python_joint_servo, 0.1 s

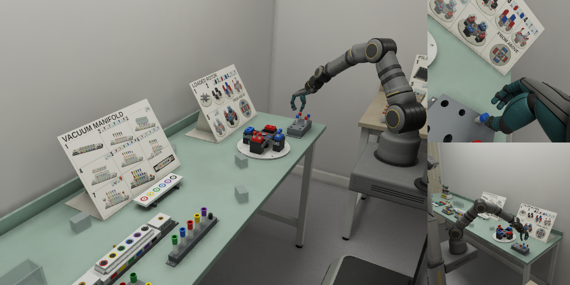R joints 42 35 9 91 22 21 -40, 534 -268 909, 0 0 -100, 97 -24 0, 22, tips 12 22 104, 20 57 106, 5 57 105. Torso joints 531. Base. Camera 2 1340 1523, 48 -76 -43, -85 -53 -1
arm.servo_j([0.734, 0.602, 0.165, 1.593, 0.387, 0.371, -0.700])
arm.gripper.move(0.022)
arm.move_thumb(0.012, 0.022, 0.104)
arm.move_index(0.020, 0.057, 0.106)
arm.move_middle(0.005, 0.057, 0.105)
torso.move(0.531)
base.move(0.000, 0.000, 0.000)

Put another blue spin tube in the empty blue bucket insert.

arm.servo_j([0.763, 0.695, 0.195, 1.581, 0.397, 0.293, -0.747])
